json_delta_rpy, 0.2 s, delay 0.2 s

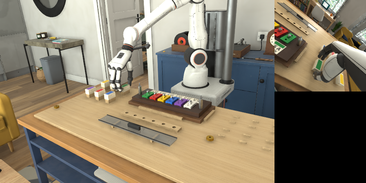R 467 -232 903, 0 0 -100, 100 0 0, 68, tips 21 22 176, 33 111 178, 9 111 178, -14 57 94, -31 55 85. Base. Camera 1372 619 1358, -71 -60 -37, -62 78 -7

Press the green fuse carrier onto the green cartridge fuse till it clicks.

{"arm": {"position": {"x": 0.2, "y": 0.0, "z": -0.5}, "rotation": {"roll": 0.0, "pitch": 0.0, "yaw": 0.3}, "grip": 0.48, "thumb": {"thumb_x": -0.1, "thumb_y": 2.6, "thumb_z": 0.0}, "index": {"index_x": 0.0, "index_y": -2.6, "index_z": 0.0}, "middle": {"middle_x": 0.0, "middle_y": -2.4, "middle_z": 0.0}}}
